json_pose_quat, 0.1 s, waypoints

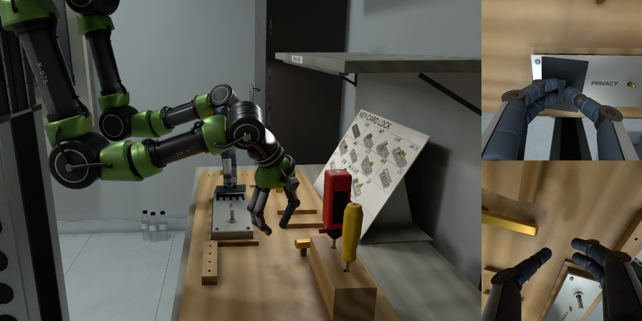R 555 -248 94, 0 0 -100, -91 -42 0, 28, tips 0 -23 145, 12 22 147, -12 22 146. L 467 46 90, 6 3 -100, -9 -100 -4, 6, tips 0 11 144, 12 -12 146, -12 -12 146. Base. Camera 439 -1056 465, 5 96 -27, 100 -5 0
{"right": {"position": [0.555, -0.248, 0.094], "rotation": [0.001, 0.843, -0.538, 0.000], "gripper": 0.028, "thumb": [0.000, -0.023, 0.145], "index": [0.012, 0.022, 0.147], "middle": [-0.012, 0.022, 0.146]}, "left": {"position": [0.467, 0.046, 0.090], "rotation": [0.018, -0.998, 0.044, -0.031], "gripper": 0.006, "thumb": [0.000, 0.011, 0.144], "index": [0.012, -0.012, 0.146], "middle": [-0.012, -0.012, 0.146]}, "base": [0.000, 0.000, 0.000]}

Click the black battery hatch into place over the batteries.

{"right": {"thumb": [0.000, -0.023, 0.146], "index": [0.012, 0.023, 0.147], "middle": [-0.012, 0.022, 0.147]}, "left": {"position": [0.466, 0.042, 0.083], "rotation": [0.028, -1.000, 0.003, -0.001], "gripper": 0.000, "thumb": [0.000, -0.007, 0.135], "index": [0.012, 0.003, 0.139], "middle": [-0.012, 0.003, 0.139]}}
